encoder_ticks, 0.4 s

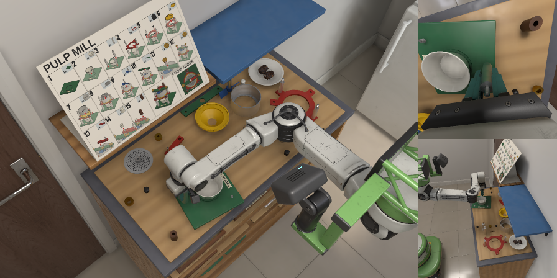R joints 14 82 -94 99 82 -87 89, 822 267 82, 0 0 -100, 6 100 0, 23. Torso joints 398. Base. Camera 341 601 1359, 39 -36 -85, -68 -74 0
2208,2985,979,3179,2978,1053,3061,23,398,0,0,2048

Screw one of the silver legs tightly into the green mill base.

2207,2961,1001,3177,2959,1028,3642,0,399,0,0,2048
